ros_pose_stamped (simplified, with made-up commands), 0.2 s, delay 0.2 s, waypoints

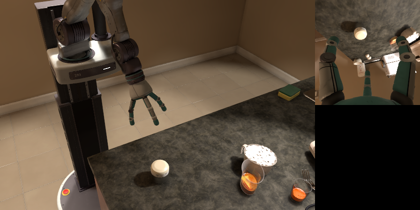R 463 126 1115, 46 14 -87, 52 76 40, 119, tips 0 -68 123, 59 34 123, -59 34 123. Camera 1091 -188 1696, -70 38 -60, 47 88 1
pose: {position: {x: 0.4630, y: 0.1260, z: 1.1148}, orientation: {x: 0.314, y: 0.916, z: 0.147, w: 0.203}}
gripper: {position: 0.1193}
thumb: {thumb_x: 0.0000, thumb_y: -0.0682, thumb_z: 0.1234}
index: {index_x: 0.0592, index_y: 0.0342, index_z: 0.1233}
middle: {middle_x: -0.0592, middle_y: 0.0342, middle_z: 0.1233}

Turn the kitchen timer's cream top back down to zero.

finished: true
